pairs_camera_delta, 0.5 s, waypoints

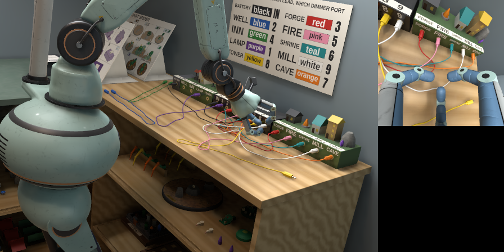R 236 1 1387, 62 63 47, 38 28 -88, 27, tips 0 -22 132, 18 10 133, -19 11 132. Base. Camera 539, 11 -93 -34

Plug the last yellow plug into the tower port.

position x=+23 y=+65 z=-111 rotation rx=-15.7 ry=+24.5 rz=+22.7 grip=+1 thumb thumb_x=+0 thumb_y=-1 thumb_z=+0 index index_x=+0 index_y=+0 index_z=+0 middle middle_x=+0 middle_y=+0 middle_z=+0
